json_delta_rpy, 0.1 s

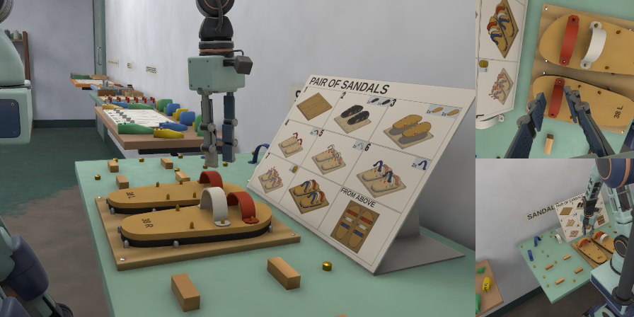R 424 -83 107, 7 -3 -100, -89 -44 -5, 38. Base. Camera 122 -788 283, 42 88 -23, 91 -42 5

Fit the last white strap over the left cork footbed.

{"arm": {"position": {"x": 7.8, "y": 15.9, "z": -1.3}, "rotation": {"roll": -0.6, "pitch": -0.4, "yaw": 4.0}}}
